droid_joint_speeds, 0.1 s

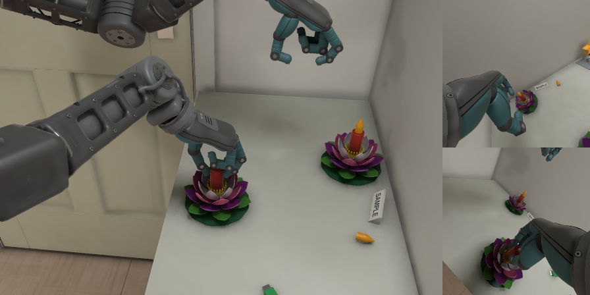R joints 90 20 -102 97 53 -64 74, 559 34 86, 0 -1 -100, 97 26 -1, 17, tips 16 34 123, 23 65 125, 6 67 124, -10 40 63. L joints 64 13 -30 76 26 -93 27, 703 146 245, 0 -6 -100, -100 -1 0, 25, tips 16 -19 107, 16 -75 107, 6 -43 74, -10 -40 66. Torso joints 288. Base. Camera 639 -572 647, -9 76 -64, 99 11 0

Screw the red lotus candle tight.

[0.18, 0.17, -0.21, -0.17, 1.04, 0.97, -1.95, 0.68, -0.001, -0.019, 0.002, 0.000, 0.000, 0.000, 0.000, 0.000, 0.000, 0.000, 0.000, 0.000, 0.01, -0.01, 0.00, -0.01, 0.00, -0.01, 0.00, 0.74, 0.000, 0.000, 0.000, 0.000, 0.000, 0.000, 0.000, 0.000, 0.000, 0.000, 0.000, 0.000, -0.006, 0.000, 0.000, 0.00]
